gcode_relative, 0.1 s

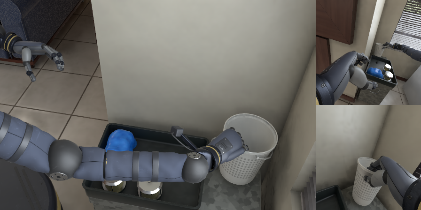R 724 -426 621, 50 36 -79, 86 -12 50, 0, tips 17 40 124, 21 57 126, 4 49 124, -12 48 121, -27 67 109. L 374 64 704, -2 -83 -56, -95 18 -24, 75, tips 15 -2 124, 21 -91 126, 4 -92 125, -12 -93 122, -28 -94 107. Camera 196 -860 1408, 39 60 -70, 84 -55 0

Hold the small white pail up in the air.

T1 G91 G1 X-4.5 Y2.7 Z22.7 A0.0 B0.0 C2.0 S0.5
T2 G91 G1 X2.5 Y-12.3 Z5.5 A0.9 B-1.6 C-2.2 S55.7
T2 M100 (index) 0.0 -1.5 0.0
T2 M100 (middle) 0.0 -1.9 0.0
T2 M100 (little) 0.1 1.0 -0.1
